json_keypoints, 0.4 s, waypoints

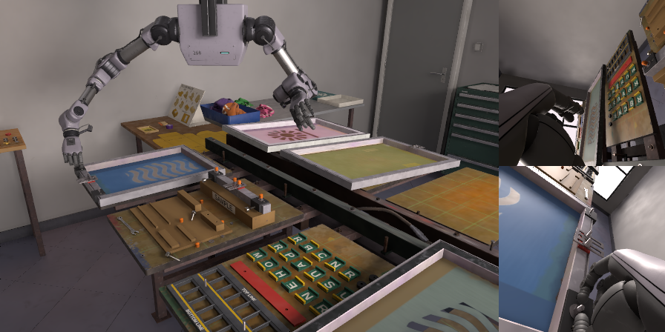R 309 -565 37, 0 0 -100, 89 46 0, 4, tips 15 33 108, 22 60 109, 5 44 74, -11 40 66, -27 37 60. L 427 413 282, 42 53 -74, -90 36 -26, 96, tips 15 12 123, 26 -105 124, 5 -106 125, -16 -106 122, -40 -102 103. Base. Camera 1821 337 668, -93 -9 -36, -10 100 0
{"right": {"points": [308.6, -564.4, 157.3, 298.0, -570.1, 37.3, 319.0, -559.2, 37.3], "thumb": [15.0, 33.2, 107.8], "index": [22.1, 60.1, 109.3], "middle": [5.0, 43.6, 74.2], "ring": [-11.3, 40.3, 66.0], "little": [-27.0, 37.4, 59.6]}, "left": {"points": [376.1, 349.8, 370.3, 374.9, 434.1, 267.1, 478.9, 392.2, 296.8], "thumb": [15.0, 12.0, 123.1], "index": [25.9, -105.4, 124.4], "middle": [5.0, -106.2, 125.3], "ring": [-16.1, -106.3, 121.7], "little": [-39.7, -102.0, 103.2]}, "base": [0.0, 0.0, 0.000]}

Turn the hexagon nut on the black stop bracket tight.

{"right": {"points": [310.5, -560.2, 157.3, 307.0, -571.7, 37.3, 313.2, -549.4, 37.3], "thumb": [15.0, 33.3, 107.8], "index": [21.8, 59.3, 109.2], "middle": [5.0, 43.9, 74.0], "ring": [-11.4, 40.0, 65.6], "little": [-27.1, 37.4, 59.0]}, "left": {"points": [375.8, 350.3, 370.5, 374.5, 434.6, 267.3, 478.6, 392.8, 296.9]}, "base": [0.2, 0.4, 0.000]}
